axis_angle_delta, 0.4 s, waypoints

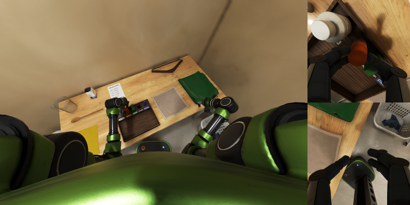R 391 -402 203, 16 -13 -98, -61 -79 0, 36, tips 0 -27 145, 12 26 146, -12 26 146. L 446 226 109, -5 2 -100, 91 -41 -5, 30, tips 0 23 144, 12 -24 146, -12 -24 146. Base. Camera 94 -3 942, 44 -2 -90, -4 -100 0

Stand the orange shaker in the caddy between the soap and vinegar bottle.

right position: 0.0 0.0 0.0; rotation: 0.13 0.08 0.99 0.6; gripper: 3.7; thumb: 0.0 -0.1 0.0; index: 0.0 0.1 0.0; middle: 0.0 0.1 0.0
left position: 0.0 0.0 -0.6; gripper: 1.5; thumb: 0.0 -1.2 -0.4; index: 0.0 1.0 -0.3; middle: 0.0 1.1 -0.3
base: 0.0 0.1 0.0
